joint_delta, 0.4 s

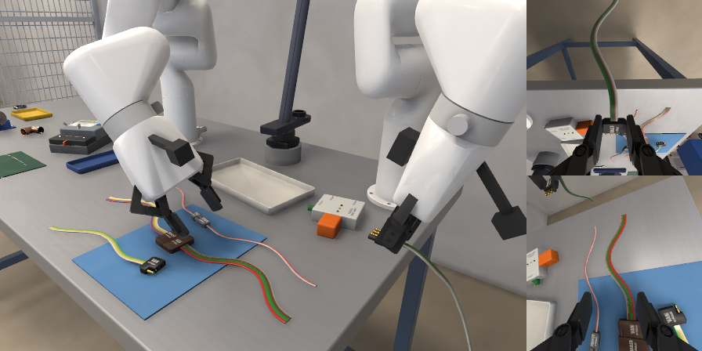R joints 34 30 9 108 53 36 -75, 459 128 83, -15 58 -80, 94 -18 -30, 58. L joints -55 -14 31 151 29 54 40, 363 411 106, -2 -31 -95, 100 -9 1, 32. Camera 809 504 356, -75 -53 -39, -58 82 0

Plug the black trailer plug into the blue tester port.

R656497421474357514912500 L498502498499494500500469
